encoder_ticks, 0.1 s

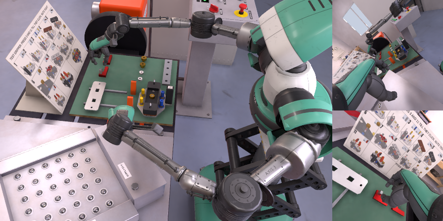R joints 90 39 -74 53 68 -57 19, 732 -322 88, -1 1 -100, 100 -4 -1, 12, tips 15 27 124, 16 66 125, 6 43 74, -10 40 66, -21 40 60. L joints 100 47 -84 81 130 -67 -60, 561 117 178, 1 -21 -98, -4 98 -21, 67, tips 15 -6 125, 24 -88 126, 6 -88 125, -10 -40 66, -21 -39 59. Torso joints 201. Base. Camera 480 752 951, -4 -68 -73, -100 -2 7
3069,2489,1200,2656,2817,1395,2260,12,15,27,124,16,66,125,6,43,74,-10,40,66,-21,40,60,3182,2588,1094,2972,3526,1280,1361,67,15,-6,125,24,-88,126,6,-88,125,-10,-40,66,-21,-39,59,201,0,0,2048

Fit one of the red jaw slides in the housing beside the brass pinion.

3058,2483,1200,2644,2808,1412,2263,13,15,28,124,15,66,125,6,43,74,-10,40,65,-22,40,59,3181,2588,1094,2972,3526,1280,1361,68,15,-6,125,24,-88,126,6,-88,125,-10,-40,65,-21,-39,59,201,0,0,2048
